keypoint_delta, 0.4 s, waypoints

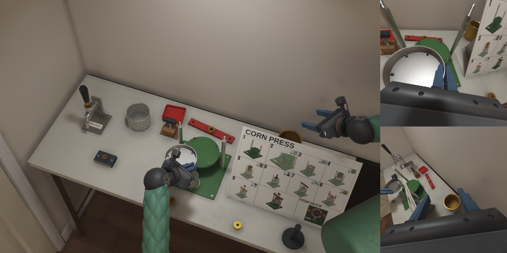R 411 1346 970, -53 57 62, 76 0 65, 68. L -1 1519 881, 56 58 59, 72 0 -69, 5. Base. Camera 2482, -1 82 57, 100 1 0

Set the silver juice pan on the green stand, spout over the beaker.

R500500500 L555500545495501505501501498 B500500500
